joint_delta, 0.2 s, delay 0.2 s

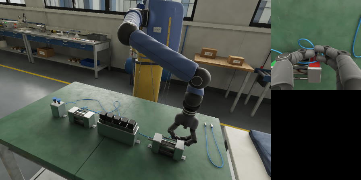R joints 84 16 -104 62 -72 1 79, 933 -84 898, 2 -1 -100, 53 85 0, 0, tips 0 -14 159, 15 3 160, -15 12 161. Torso joints 851. Base. Camera 1444 -451 1473, -87 17 -46, 15 99 8

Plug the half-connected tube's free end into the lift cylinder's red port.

R507491475475515524489500t500524482i500481486m500478487 T502 B500500500
